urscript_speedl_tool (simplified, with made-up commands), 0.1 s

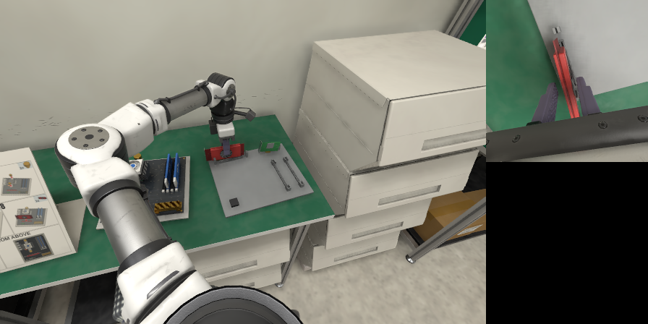R -60 531 572, 0 100 0, 24 0 -97, 30. Base. Camera 596, 0 72 69, 100 0 0

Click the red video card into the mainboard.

speedl(in_tool([0.000, 0.000, 0.000, 0.00, 0.00, 0.00]), a=5)
rq_move(255)
set_base([0.000, 0.000, 0.00])
